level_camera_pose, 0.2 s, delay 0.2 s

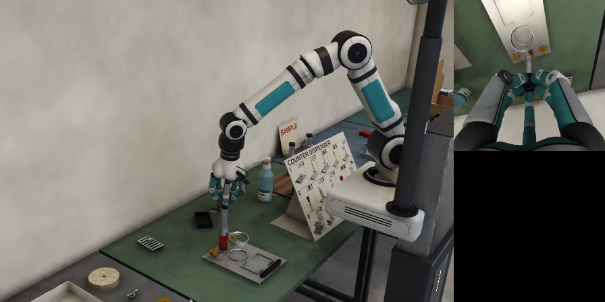R 18 743 1464, -6 99 9, -94 -9 32, 19, tips 0 -17 146, 17 -5 146, 10 14 146, -10 15 147, -17 -5 146. Base. Camera 943, 1 37 93, 100 -3 0
R504686616494599509406491532019t500500500i500500500m500500500r500500500l500500500 B500500500

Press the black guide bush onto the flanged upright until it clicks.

R505687615494599509406491532004t500516490i479508486m487483488r516481485l521503487
